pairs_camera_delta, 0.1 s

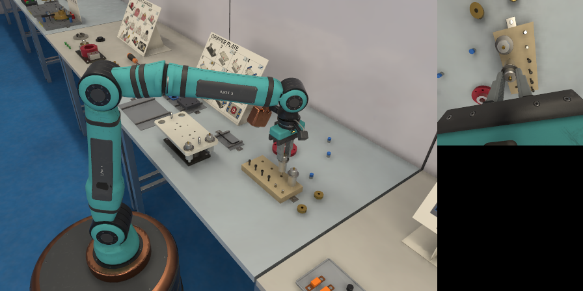R 217 32 1186, 0 80 59, -82 34 -45, 23. Base. Camera 1700, -1 -80 -59

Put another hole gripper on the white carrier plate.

position x=-15 y=-50 z=-23 grip=-10 | base forward=+0 left=+0 turn_left=+0.0
